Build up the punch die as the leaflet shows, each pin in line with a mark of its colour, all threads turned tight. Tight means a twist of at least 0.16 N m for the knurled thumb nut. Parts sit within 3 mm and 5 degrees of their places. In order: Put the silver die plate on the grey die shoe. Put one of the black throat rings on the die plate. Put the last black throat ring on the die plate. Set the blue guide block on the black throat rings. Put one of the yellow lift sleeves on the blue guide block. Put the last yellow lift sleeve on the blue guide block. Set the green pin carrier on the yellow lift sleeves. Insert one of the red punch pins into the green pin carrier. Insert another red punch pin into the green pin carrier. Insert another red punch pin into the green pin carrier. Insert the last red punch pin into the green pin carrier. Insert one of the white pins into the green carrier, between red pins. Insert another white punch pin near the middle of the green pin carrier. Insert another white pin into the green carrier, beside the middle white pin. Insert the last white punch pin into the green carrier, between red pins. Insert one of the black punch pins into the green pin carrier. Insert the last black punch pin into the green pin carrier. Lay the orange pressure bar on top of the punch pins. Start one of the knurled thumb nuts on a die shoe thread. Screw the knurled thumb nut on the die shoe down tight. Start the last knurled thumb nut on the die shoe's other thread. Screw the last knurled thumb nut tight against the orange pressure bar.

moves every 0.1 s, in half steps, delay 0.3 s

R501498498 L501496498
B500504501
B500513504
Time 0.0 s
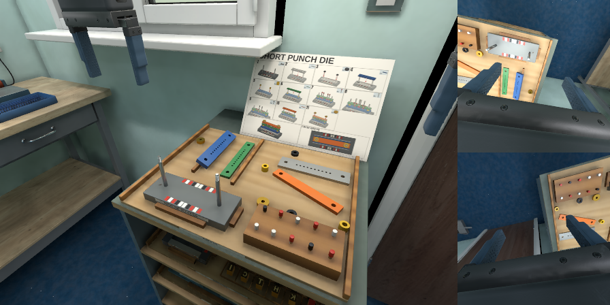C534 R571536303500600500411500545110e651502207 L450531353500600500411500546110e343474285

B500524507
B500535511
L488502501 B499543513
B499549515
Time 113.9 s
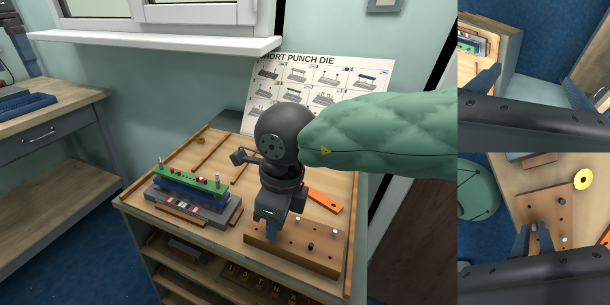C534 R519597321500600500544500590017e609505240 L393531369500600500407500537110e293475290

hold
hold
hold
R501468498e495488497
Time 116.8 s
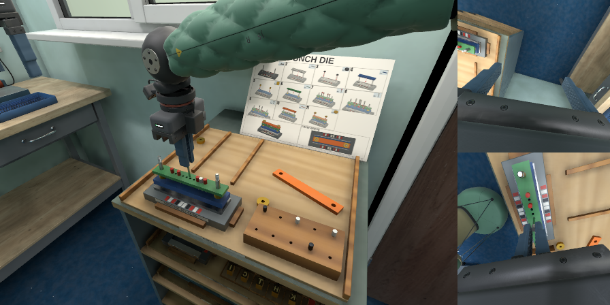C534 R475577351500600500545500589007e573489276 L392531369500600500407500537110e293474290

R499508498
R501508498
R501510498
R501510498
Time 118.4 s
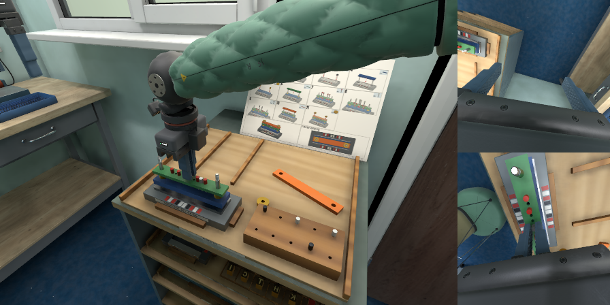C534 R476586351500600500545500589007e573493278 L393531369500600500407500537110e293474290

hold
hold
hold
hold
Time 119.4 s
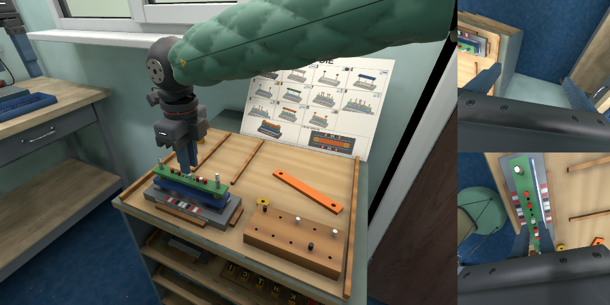C534 R477578350500600500545500589017e573491276 L393531369500600500407500537110e293474290

R599506459e568524439
R597506460e564524438
R595506461e561526437
R596506458e558528434
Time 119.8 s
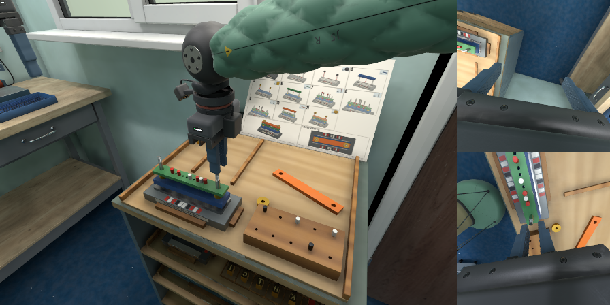C534 R496575343500600500545500589017e586490263 L393531368500600500407500537110e293474290

R594508459e556532432
R591516462e551536438
R580540467e545540452
R559562475e532542474
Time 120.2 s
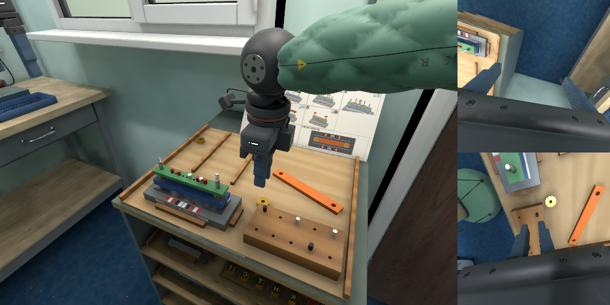C534 R517577334500600500545500589017e601495246 L393531369500600500407500537110e293474290

R531562485e518534497
R511546495e507524510
R501524498
hold
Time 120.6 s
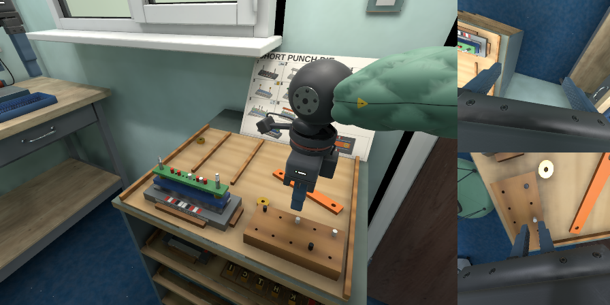C534 R532587328500600500545500589017e610503234 L393531368500600500407500537110e293475290

hold
hold
R501508498
R501516498
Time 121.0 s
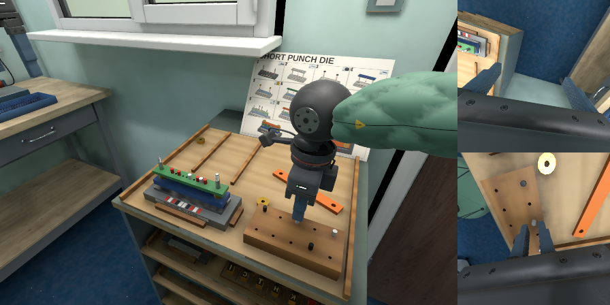C534 R533592328500600500545500589017e612506234 L393531369500600500407500537110e293475290

R501518498
R501514498
R501508498
hold
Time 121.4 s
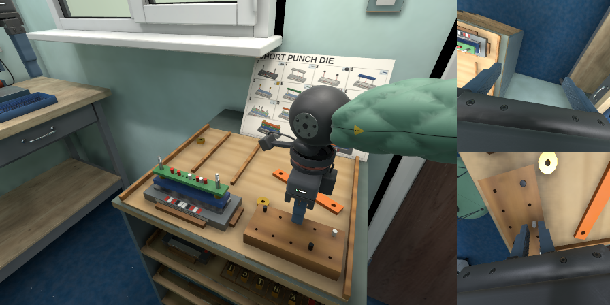C534 R533595328500600500545500589017e612507235 L393531369500600500407500537110e293475290

hold
hold
R501498498500500500483
hold
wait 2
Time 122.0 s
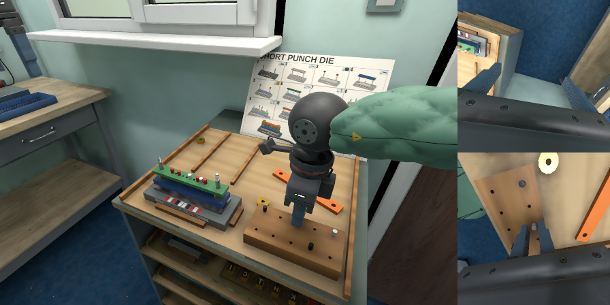C534 R533596328500600500545500589017e612508235 L393531369500600500407500537110e293475290

hold
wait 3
R501468498
R501438498e495478491
R499412498e492466486
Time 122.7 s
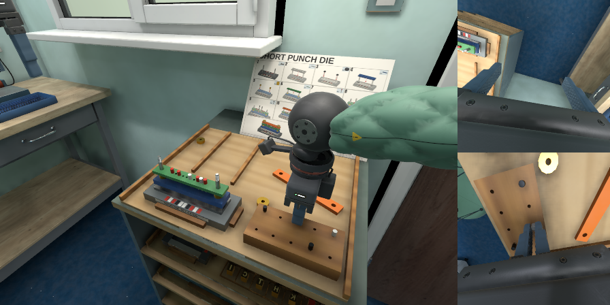C534 R533596328500600500545500589007e612508235 L393531369500600500407500537110e293475290

R496398499e488464489
R475402507e478462510
R451420518e464460535
R427442529e452460559
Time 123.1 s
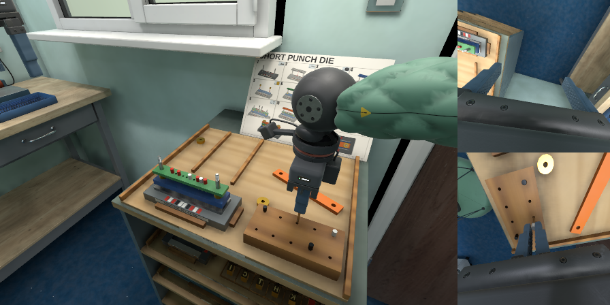C534 R533585328500600500545500589007e611503232 L393531369500600500407500537110e293475290

R412456535e446464572
R406462535e440466575
R406460535e438468574
R408460535e435472572
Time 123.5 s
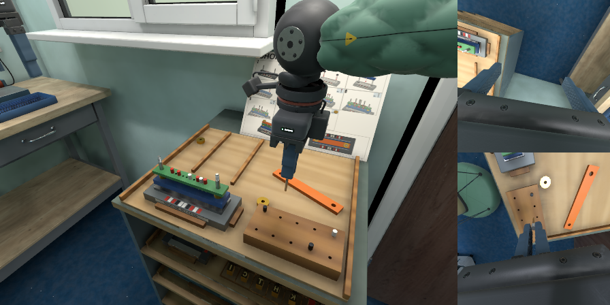C534 R523568332500600500545500589007e604494237 L393531369500600500407500537110e293475290

R408462535e433474571
R406466535e428478570
R407472537e428482570
R414502533e434496569
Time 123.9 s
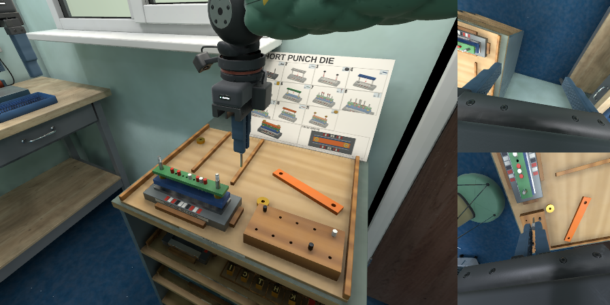C534 R502559341500600499545500589007e590486252 L393531369500600500407500537110e293474290

R425534528e443510568
R449568519e461528561
R474586510e481538551
R492578502e494536537
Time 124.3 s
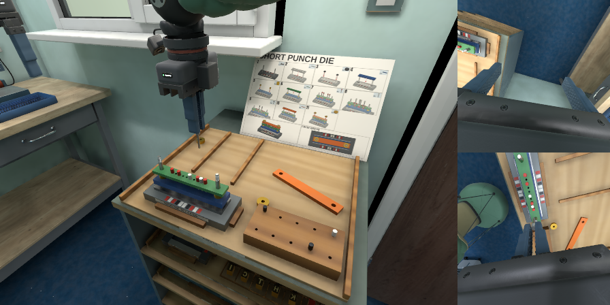C534 R481555349500600499545500589007e575480266 L392531369500600500407500537110e293474290

R499554498
R501524496
R501506496
hold
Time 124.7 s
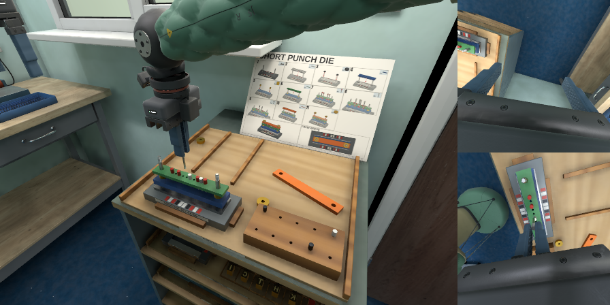C534 R474572352500600499545500589007e570486276 L393531369500600500407500537110e293474290

hold
hold
R501500498
R501502498
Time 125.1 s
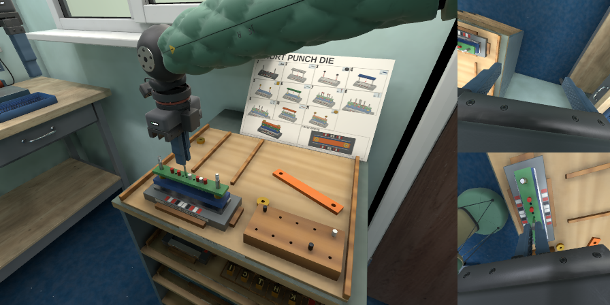C534 R473576352500600500545500589007e570487277 L392531368500600500407500537110e293474290

R501504498
R501506496
R501508496
R501508498
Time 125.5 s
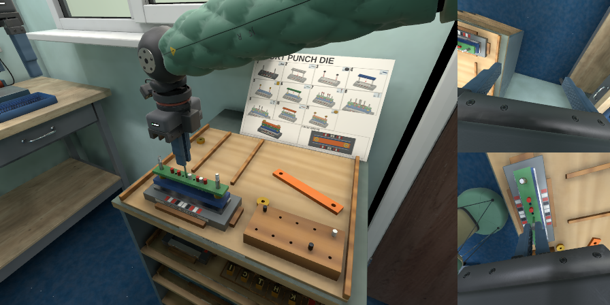C534 R473577352500600500545500589007e570488277 L393531369500600500407500537110e293474290

R501508498
R501508498
R499508498
R499508498
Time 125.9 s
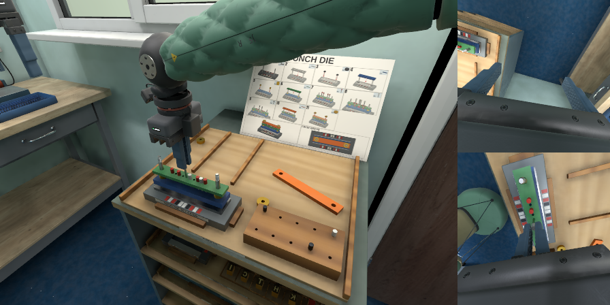C534 R473579352500600500545500589007e570488277 L393531369500600500407500537110e293474290

R501508498
R501508498
R501508498
R501508498
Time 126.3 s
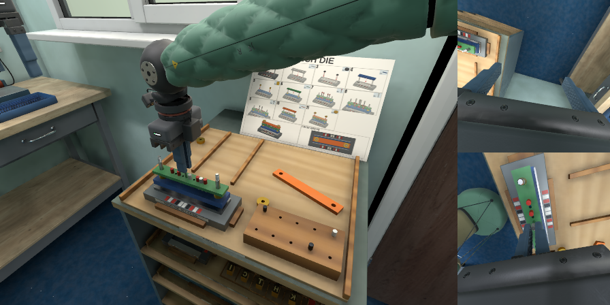C534 R473581352500600500545500589007e570490278 L393531369500600500407500537110e293474290

R501506498
hold
hold
R501496498502500499510
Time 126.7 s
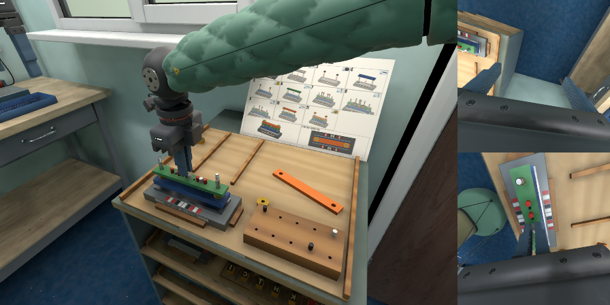C534 R473584352500600500545500589007e570491279 L393531369500600500407500537110e293474290

hold
hold
hold
hold
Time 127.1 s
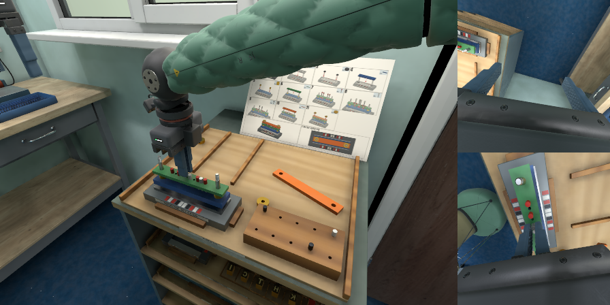C534 R473584352500600500545500589016e570491279 L393531369500600500407500537110e293474290

hold
R505472495e499494498
R516448489e508486483
R545448477e531490464
R576464466e554502449
R594482459e567510442
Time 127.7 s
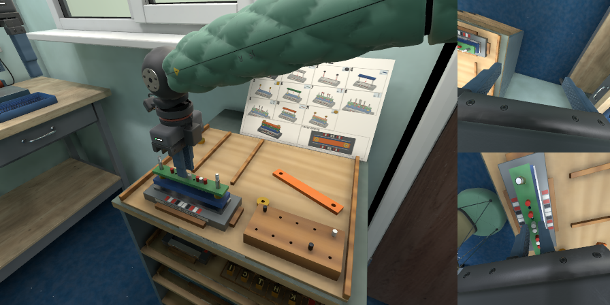C534 R474582352500600500545500589017e570490278 L393531369500600500407500537110e293474290

R598498458e568518439
R598506456e568524439
R596510456498500501500e565528438
R598510458e564528434
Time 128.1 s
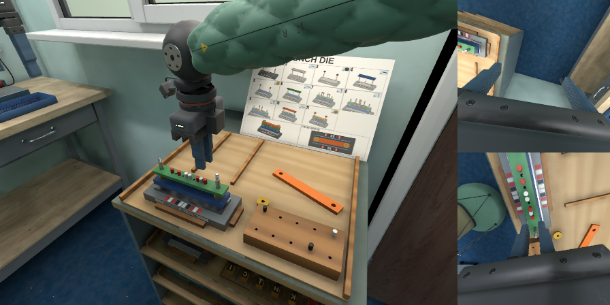C534 R488574346500600501545499589017e582488266 L393531368500600500407500537110e293474290

R599512455e561532431
R599512455e557532430
R598512458e553536431
R596514458e551538429
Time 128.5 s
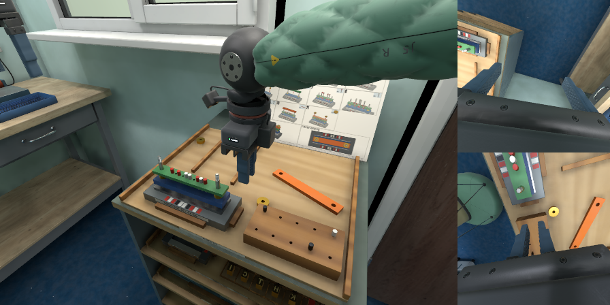C534 R510577337500600500545500589017e597493249 L392531369500600500407500537110e293474290

R596520456e547542431
R590532460e542544436
R579542463e535544448
R552546477
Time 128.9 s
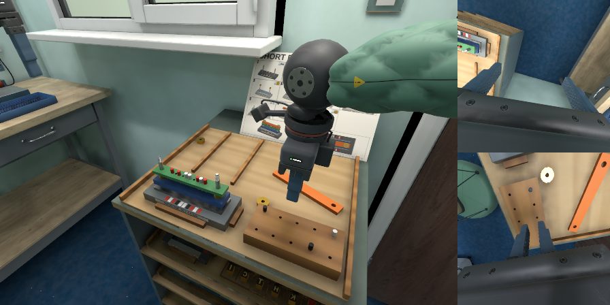C534 R531580328499600500545500589017e610500231 L393531369500600500407500537110e293475290

R522540490
R505524496
hold
hold
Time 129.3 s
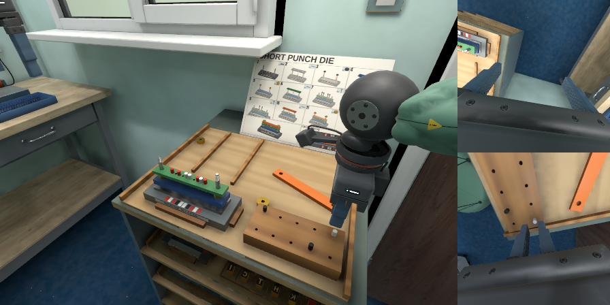C534 R548589321499600500545500589017e618509218 L393531368500600500407500537110e293474290

hold
hold
hold
hold
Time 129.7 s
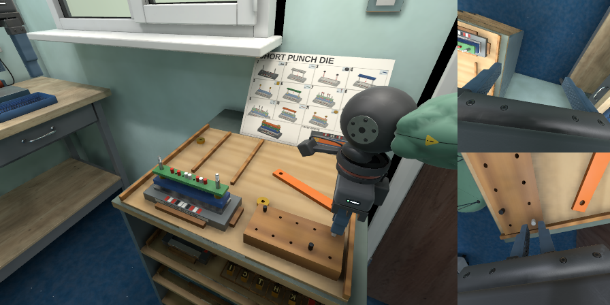C534 R548592320500600500545500589017e619510218 L393531369500600500407500537110e293474290

R499498498
hold
R499498498
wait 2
R499506498
R499516498
R499520498
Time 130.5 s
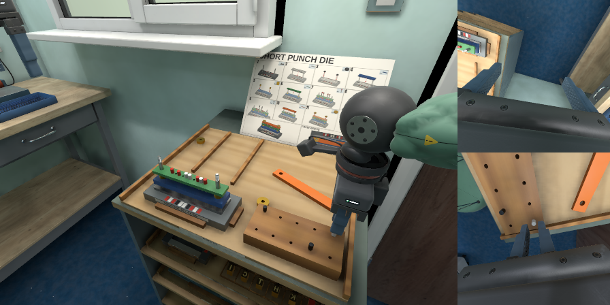C534 R548592320500600500545500589017e618510219 L393531369500600500407500537110e293474290

R500516500
hold
hold
hold
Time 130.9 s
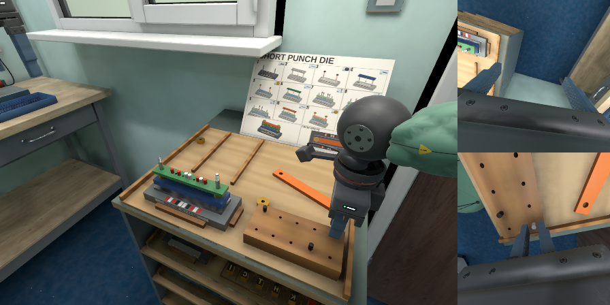C534 R548596320500600500545500589017e619512219 L393531369500600500407500537110e293474290

R499498496
R499498498500500500483
hold
hold
hold
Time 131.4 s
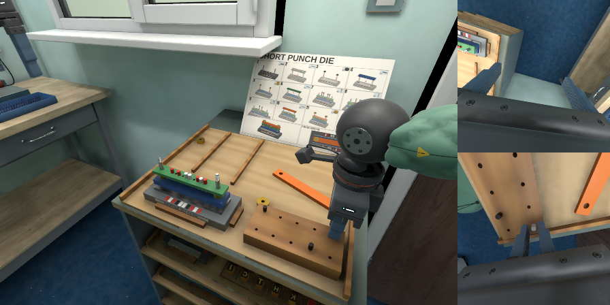C534 R548596321500600500545500589017e619512220 L393531369500600500407500537110e293474290

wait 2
R501470498e494488502
R501438498e492476494
R499408496e490470488
R496398499e488466493
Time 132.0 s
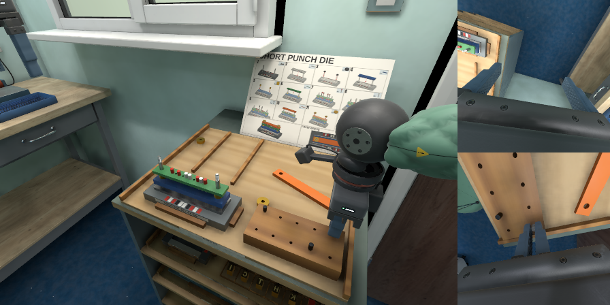C534 R548596321500600500545500589007e619512220 L393531369500600500407500537110e293474290

R474406510e478458517
R448424521
R426450532
R409464538e453458582
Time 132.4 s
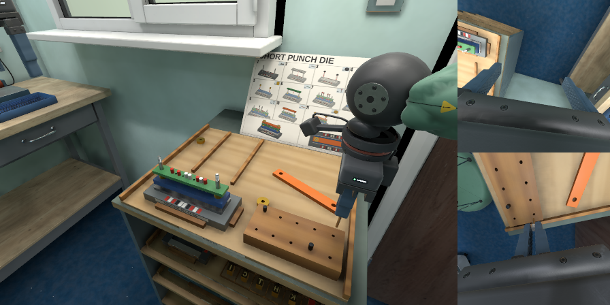C534 R548579321500600500545500589007e617506216 L393531368500600500407500537110e293475290

R403472540e446458586
R401470539e441460585
R402470536e441466583
R403468538e438468582
